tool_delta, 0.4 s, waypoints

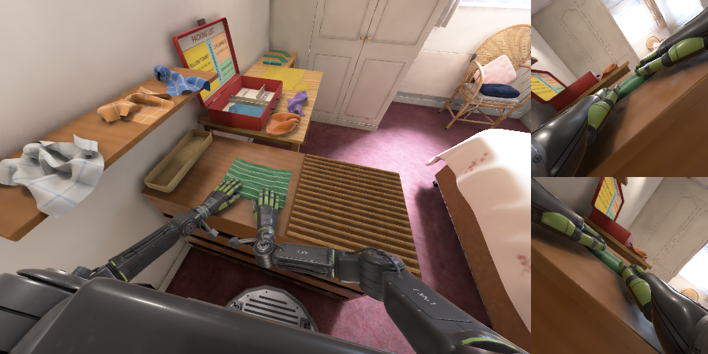R -12 669 357, -2 86 51, 7 -50 86, 29, tips 56 104 74, 27 143 96, 4 154 102, -18 145 98, -40 123 85. L -150 665 405, 32 86 40, -44 51 -74, 30, tips 55 -104 74, 27 -143 97, 4 -153 102, -18 -146 97, -40 -124 83. Base. Head 12 50. Camera 1313, 0 77 64, 100 0 0

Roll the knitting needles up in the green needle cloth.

R496511507500500500499t499500500i500500500m500500500r500500500l500500500 L497491508499500500501t500500499i500500499m500500500r500501501l500502503 B500500500 E499500
